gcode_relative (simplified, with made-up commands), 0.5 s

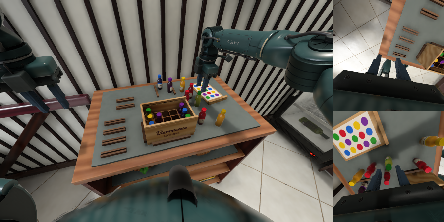R 620 -112 130, 0 0 -100, -94 -34 0, 40. L 336 335 233, 0 0 -100, 42 -91 0, 40. Base. Head 5 45. Camera 110 7 467, 70 6 -71, 9 -100 0

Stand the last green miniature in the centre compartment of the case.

T1 G91 G1 X0.2 Y0.3 Z-24.4 A0.0 B0.0 C0.0 S28.7
